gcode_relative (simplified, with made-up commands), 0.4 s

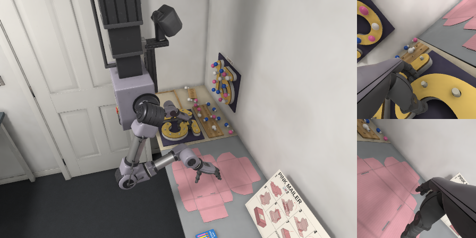R 295 -303 964, 1 -11 -99, 100 8 0, 96, tips 15 -12 123, 26 105 124, 5 106 125, -16 106 122, -40 102 103. L 365 263 844, 0 0 -100, -99 15 0, 61, tips 14 -8 125, 24 -84 126, 5 -84 126, -12 -42 58, -27 -39 53. Base. Camera -103 -1081 2082, 23 74 -63, 95 -31 -2

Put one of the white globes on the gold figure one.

T2 G91 G1 X0.5 Y-0.2 Z2.8 A0.0 B0.0 C0.0 S61.8
T2 M100 (thumb) 0.4 -1.3 0.1
T2 M100 (index) -0.2 1.1 0.0
T2 M100 (middle) 0.0 2.6 0.0
T2 M100 (ring) 0.2 1.0 4.7
T2 M100 (little) 0.1 0.7 3.6
